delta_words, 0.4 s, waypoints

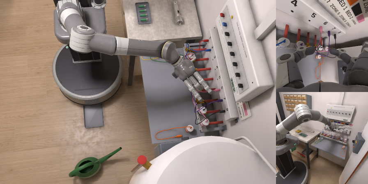R 404 1299 480, 72 56 -41, 6 -63 -77, 44, tips 0 -34 160, 30 124 157, 0 33 162, -30 124 157. Base. Camera 1597, 6 95 31, 100 -6 0

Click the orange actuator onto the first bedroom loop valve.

R left 52 down 104 near 94 tipaway 18 cw 20 tipright 3 open 9t500495502i500500500m500504502r500500501 B500500500
